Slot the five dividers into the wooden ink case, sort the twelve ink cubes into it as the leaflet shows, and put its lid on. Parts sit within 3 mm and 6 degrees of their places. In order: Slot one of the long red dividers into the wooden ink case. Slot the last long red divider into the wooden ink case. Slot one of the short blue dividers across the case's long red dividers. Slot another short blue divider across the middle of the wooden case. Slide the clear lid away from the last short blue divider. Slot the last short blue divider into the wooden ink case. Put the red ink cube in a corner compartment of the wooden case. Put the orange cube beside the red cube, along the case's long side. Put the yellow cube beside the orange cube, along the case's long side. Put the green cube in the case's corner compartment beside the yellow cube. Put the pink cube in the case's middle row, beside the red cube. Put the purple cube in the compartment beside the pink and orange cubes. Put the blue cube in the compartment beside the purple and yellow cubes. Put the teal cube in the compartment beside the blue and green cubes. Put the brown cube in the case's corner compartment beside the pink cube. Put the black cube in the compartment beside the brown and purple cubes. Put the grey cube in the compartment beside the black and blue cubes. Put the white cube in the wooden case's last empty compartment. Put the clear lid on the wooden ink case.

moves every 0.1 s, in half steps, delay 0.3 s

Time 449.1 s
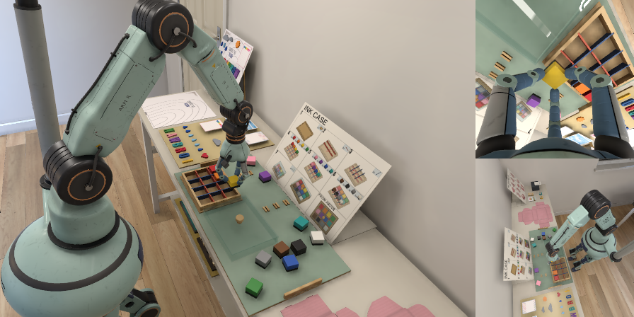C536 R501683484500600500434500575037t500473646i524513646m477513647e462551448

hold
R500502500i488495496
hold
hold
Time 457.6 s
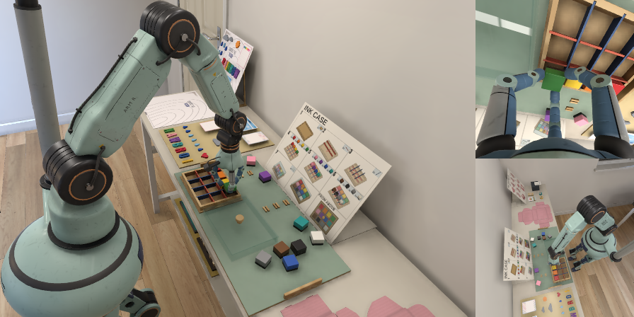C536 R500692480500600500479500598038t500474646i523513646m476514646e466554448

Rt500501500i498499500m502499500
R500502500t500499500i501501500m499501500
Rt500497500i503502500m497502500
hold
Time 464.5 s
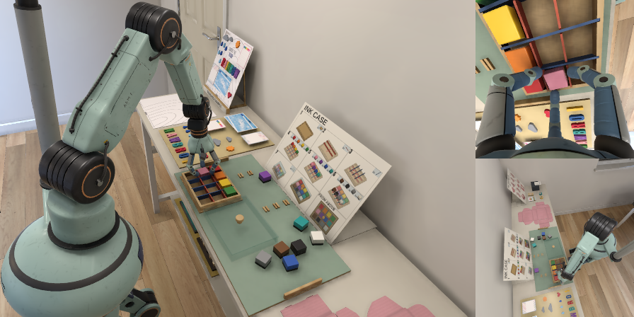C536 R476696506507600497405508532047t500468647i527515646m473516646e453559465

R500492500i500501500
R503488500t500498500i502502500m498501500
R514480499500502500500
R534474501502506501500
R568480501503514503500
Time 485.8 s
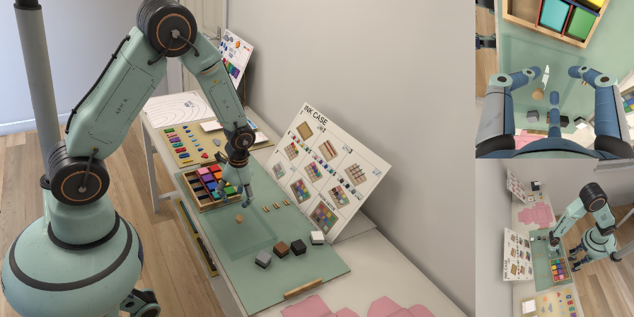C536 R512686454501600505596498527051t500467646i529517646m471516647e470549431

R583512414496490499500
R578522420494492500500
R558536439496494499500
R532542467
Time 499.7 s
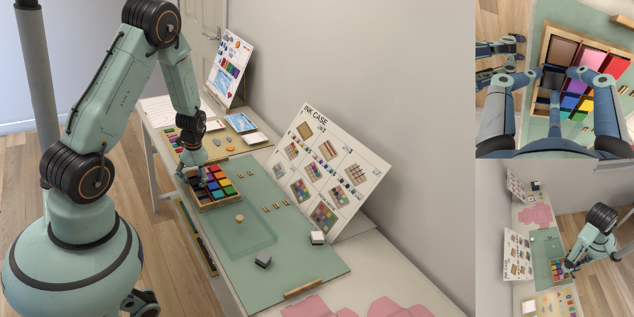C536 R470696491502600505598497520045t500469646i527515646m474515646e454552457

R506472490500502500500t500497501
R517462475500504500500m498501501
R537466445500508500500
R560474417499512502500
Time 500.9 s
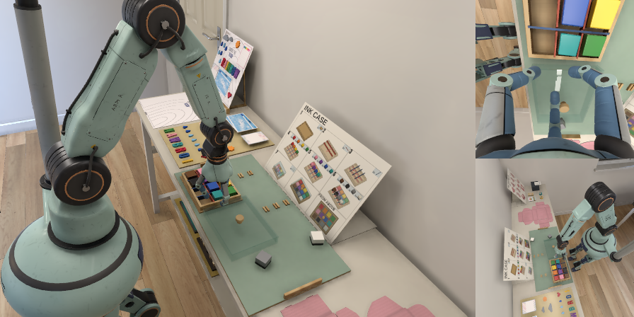C536 R495687456501600504600500496051t500466647i529517646m471517647e463545432

R573502399496524499500
R571502400496522499500
R571510400496520502500
R567520408496516502500
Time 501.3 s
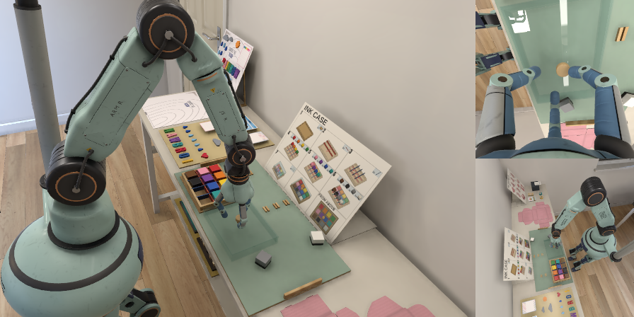C536 R510687434500600503598501479051t500466647i529517646m471517647e470547422

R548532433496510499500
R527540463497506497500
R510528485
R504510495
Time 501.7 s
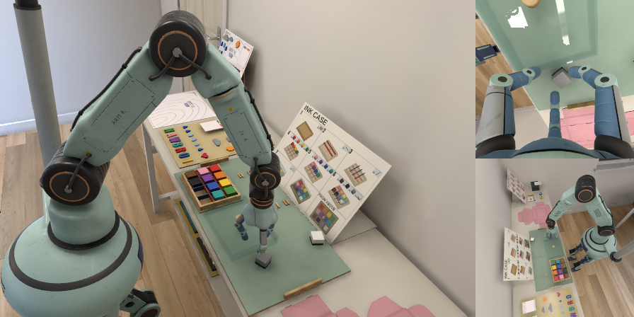C536 R524689416499600502594502467051t500466647i529517646m471517647e477552415

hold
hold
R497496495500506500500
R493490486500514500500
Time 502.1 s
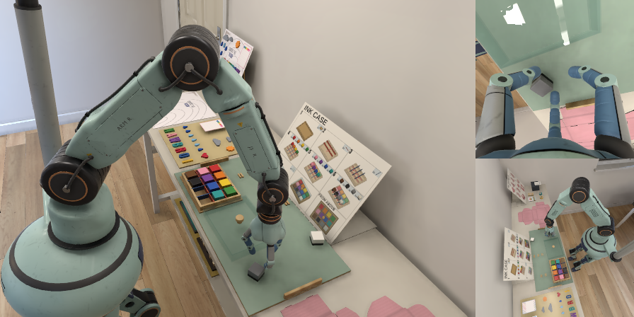C536 R527694410500600501593500464051t500466647i529517646m471517647e482556412

R490492478500530500500
R488496474500544500500
R488500474500552503500
R488502474499550502500
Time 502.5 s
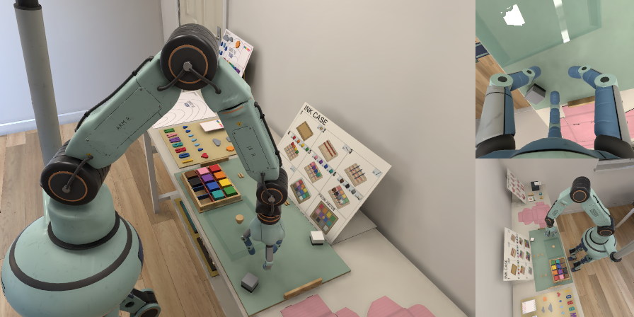C536 R526693408500600501590500457051t500466647i529517646m471517647e481555411

R490506478500538500500
R493510483500524500500
R495508490500512500500
hold
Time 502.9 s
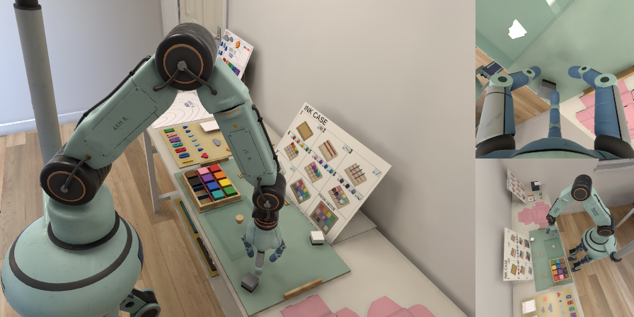C536 R524693403500600500569501428051t500466647i529517646m471517647e480554408

R500500500
hold
R500498497
R493488483
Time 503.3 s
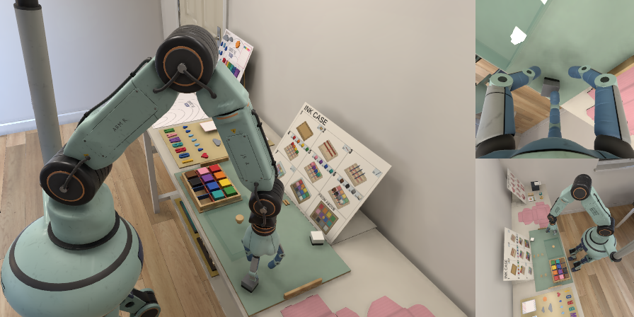C536 R523694401500600501563501422051t500466647i529517646m471517647e481555408

R487480470
R482496463
R483516464
R490516478
hold
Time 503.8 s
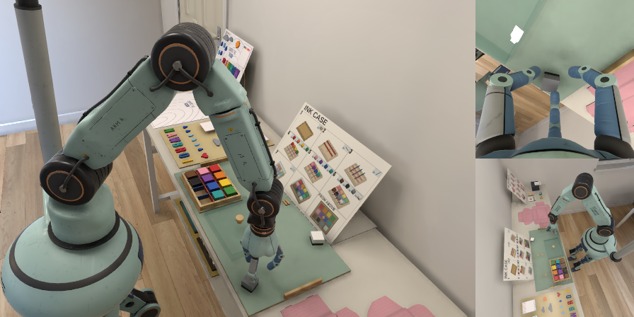C536 R521692397500600501563501423051t500466647i529517646m471517647e479553405

hold
hold
R500508503
R499514504500498500500
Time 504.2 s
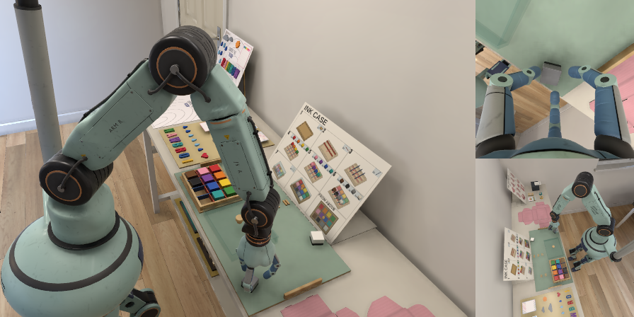C536 R519694393500600501563501422051t500466647i529517646m471517647e480554403

R497514503
R499512502t500506500i496498500m505497500
R500510500
R500508500t500506500i496498500m505497500
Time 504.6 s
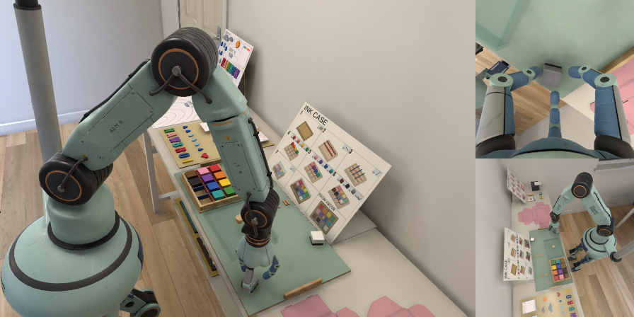C536 R519696393500600501564501423051t500466647i529517646m471517647e481555403

R500504500t500506500i496497500m505497500
Rt500506500i496497500m505497500
Rt500501499i499499500m502499499
R500498500t500504498i495497498m506496497
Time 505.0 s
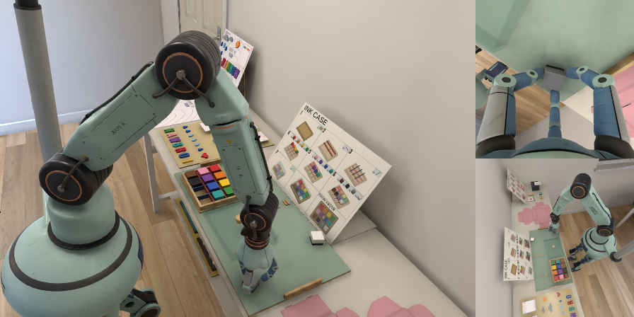C536 R519698393500600501564501423041t500472647i525515646m476514647e482556403

R500492500t500507496i491495496m510494495
R498480506500498500500t500510496i488493495m512493495
R486458528500490500500
R473442556500480500500
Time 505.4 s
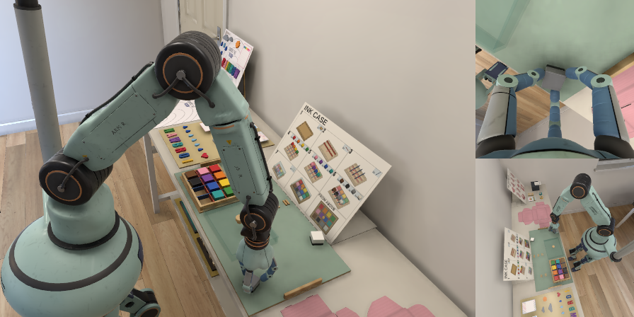C536 R519698393500600501564501423038t500474647i524514647m477514647e482556403

R456450584499470502500t500508497
R449468604499464502500
R445484614502458501500
R443496617502454501500
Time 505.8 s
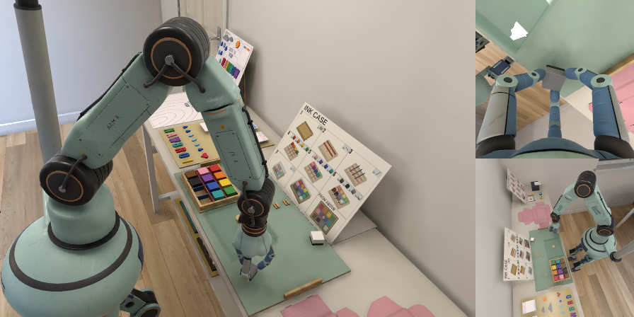C536 R515688402500600500572500430037t500474646i524514646m477513646e472547410

R441500616502454501500
R441500619502454501500
R441500619502454501500
R441502619502454501500
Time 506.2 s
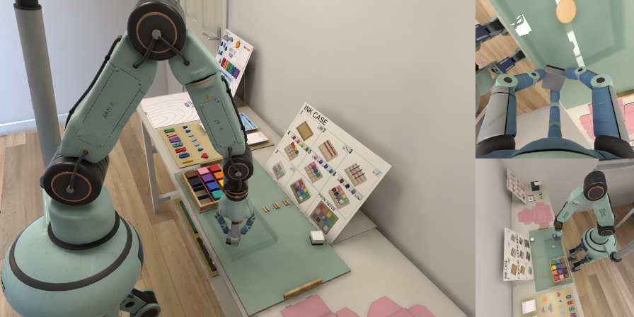C536 R503685426500600499590500457037t500474646i524514646m477513646e464543422

R441502619502454501500
R441500619502456501500
R441500619502462501500
R445504611503468503500
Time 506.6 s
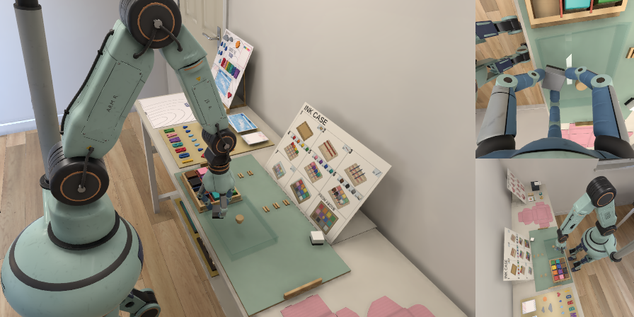C536 R492685449500600499599500485037t500474646i524514646m477513646e459543431

R459518586503478503500
R475528556502488501500
R486522528
hold
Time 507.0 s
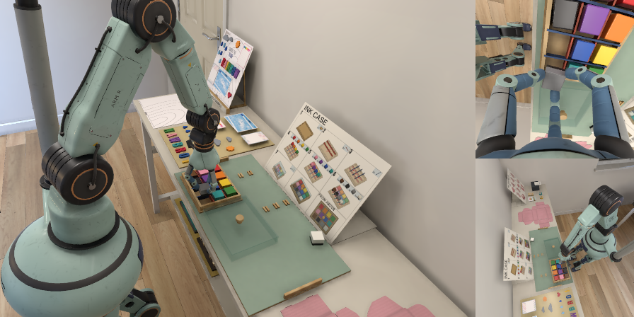C536 R478686476500600499599501516037t500474646i524514646m477513646e454546446

hold
hold
R501512498507498498500
R500524497511496496500
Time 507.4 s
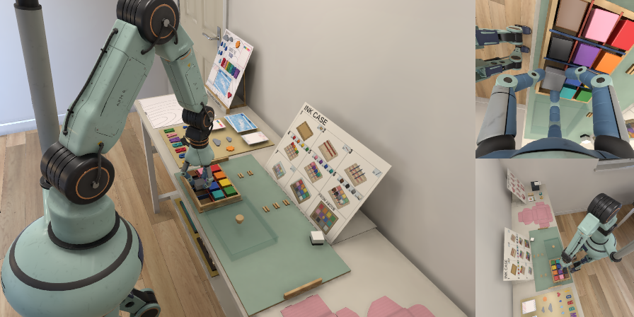C536 R475689481499600499598501520037t500474646i524514646m477513646e454548449

R498528496508496497500
R498526499504498498500
R499520502
R500512500t500506498i491495496m508496497
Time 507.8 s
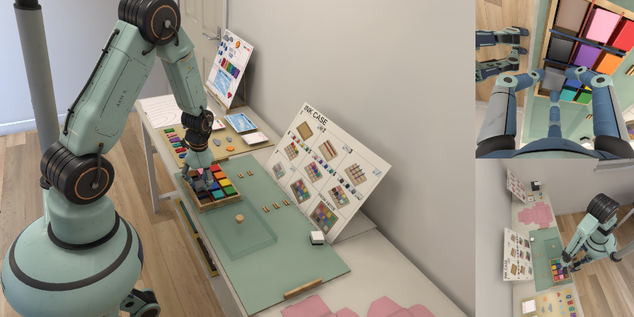C536 R475692481501600504598498521037t500474646i524514646m477513646e456549450

Rt500502499i497498499m503499499
Rt500499500i501501500m499501500
Rt500497500i503502500m497502500
Rt500496500i503502500m496502500
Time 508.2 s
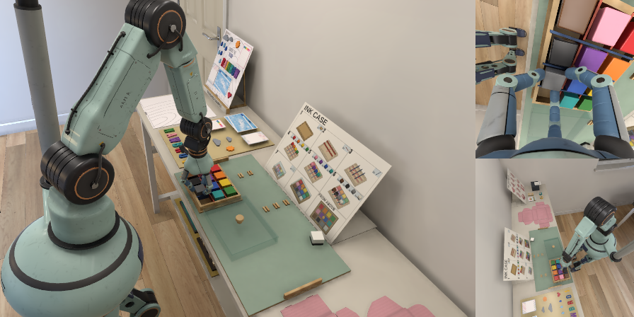C536 R475696481501600505598498522037t500474646i524514646m477513646e458551452

hold
hold
Rt500499500
Rt500499500
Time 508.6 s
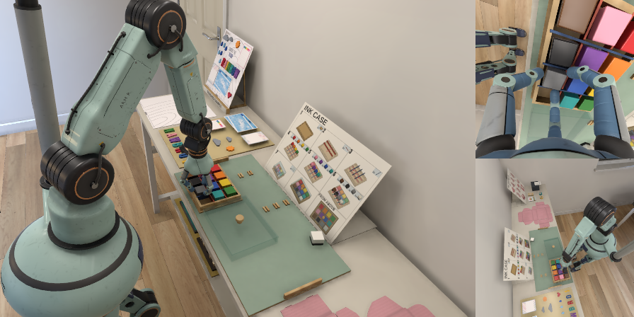C536 R475696481501600505598497522045t500470646i527516646m474515646e458551452

hold
R500496500
R500492500
R503488500t500498500i501501500m498501500
R515478492
R536472481
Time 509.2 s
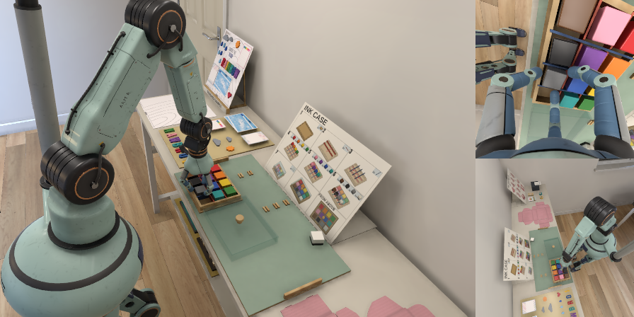C536 R475695481501600505598497522047t500469646i528516646m473516646e457550451

R571480464499498502500
R600494449
R612500444497496500500
R617500443
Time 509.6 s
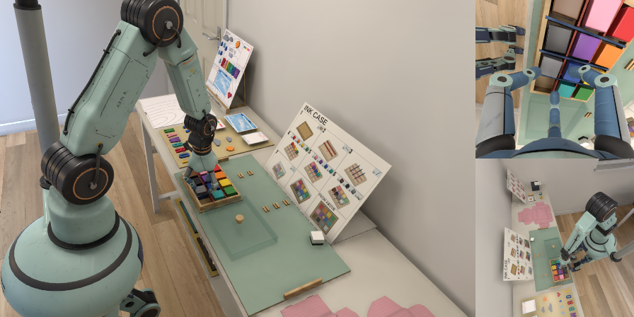C536 R484690476501600505597498522050t500467646i529517647m471517647e459548446

R615500441497496497500
R614500443496494499500
R615500444
R617500443497496500500
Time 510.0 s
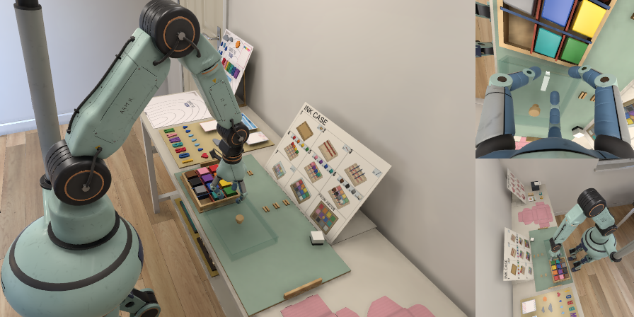C536 R505690466500600504597499524051t500467646i529517647m471517647e467551440

R614500443498494499500
R614500443497494497500
R614500443496496499500
R612500444496496499500
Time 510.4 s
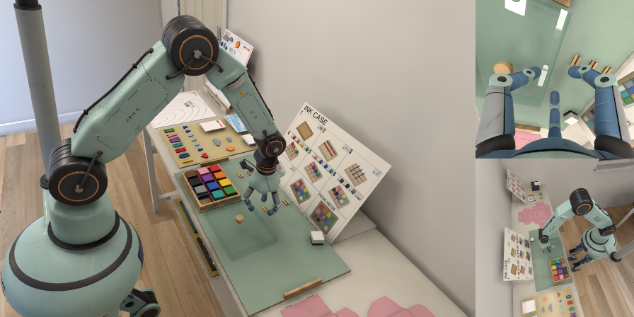C536 R533690452499600503596500529051t500467646i529517647m471517647e481559432

R614500443
R610502444498498499500
R581516459
R551528475
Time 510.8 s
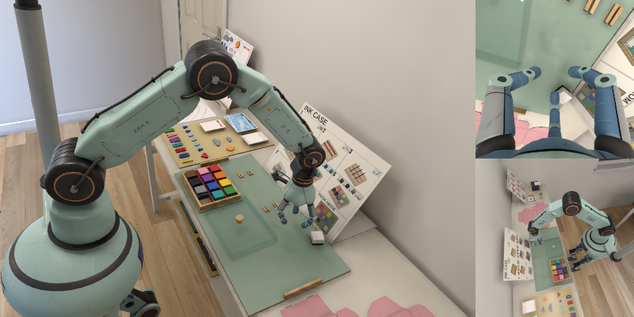C536 R558690439499600501595501532051t500467646i529517647m471517647e492571426

R525520490
hold
hold
hold
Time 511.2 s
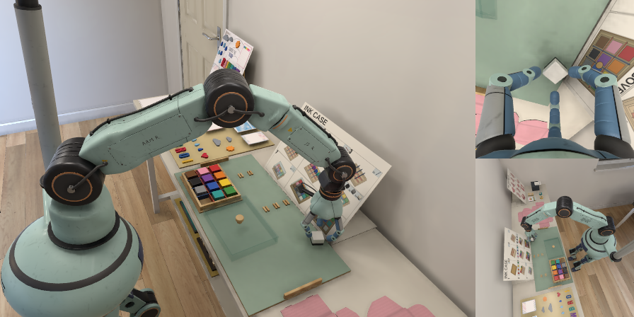C536 R570694433499600501595501532051t500467646i529517647m471517647e499581422

R499506502500498500500
R499514502
R499516502
R500514500t500504500i496497500m504498500
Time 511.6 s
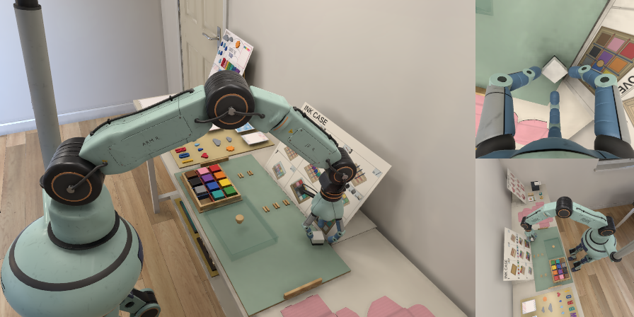C536 R570695433499600501594500533051t500467646i529517647m471517647e499582422

R500510500
R500508500t500504500i496497500m504498500
Rt500504500i496498500m504498500
Rt500499500i496498500m504497500
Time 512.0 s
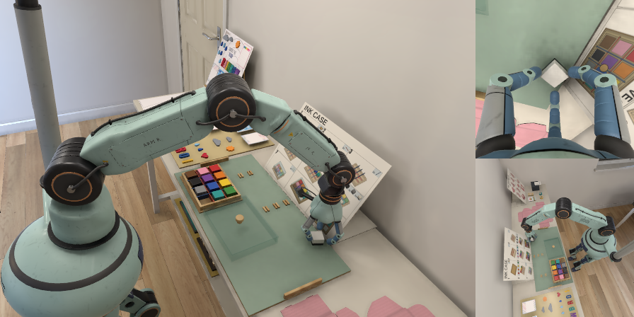C536 R570698433499600501594500533045t500470646i526515647m473515647e500584423

Ri496498500m504497500
R500498500t500502500i497499499m502499499
R500492500t500507498i493496497m506497497
R496482502500496500500t500510497i490494495m510495495
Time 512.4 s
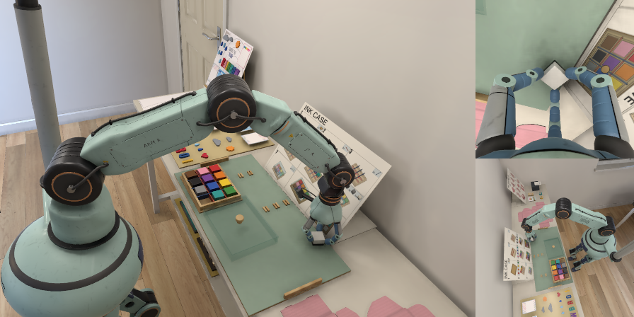C536 R570698433499600501594500533040t500471646i524514647m476514647e500584423

R478462510500488500500t500509497i490494495m511493495
R457448518500480500500
R434450527500466500500
R417462534499452502500i491495497
